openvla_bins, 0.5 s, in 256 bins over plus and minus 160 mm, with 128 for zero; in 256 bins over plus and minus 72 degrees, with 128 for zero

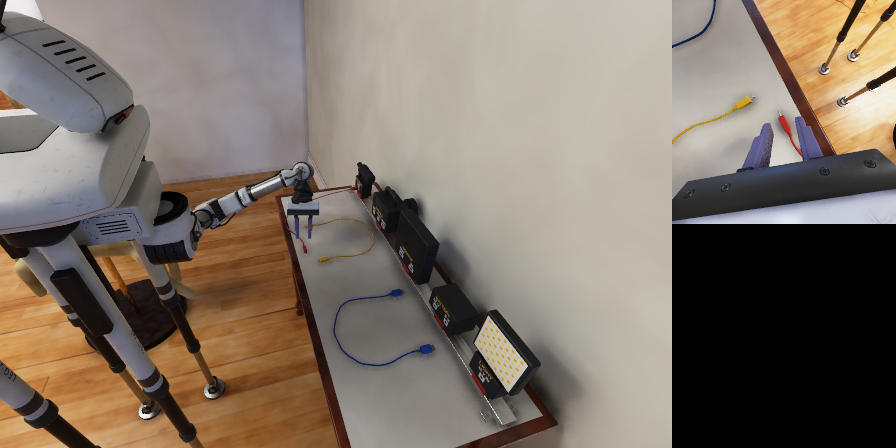R -115 40 1150, -1 99 14, -100 0 -4, 32. Base. Camera 805, 2 -79 -62

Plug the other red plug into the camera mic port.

129 137 133 129 129 128 74 128 128 128
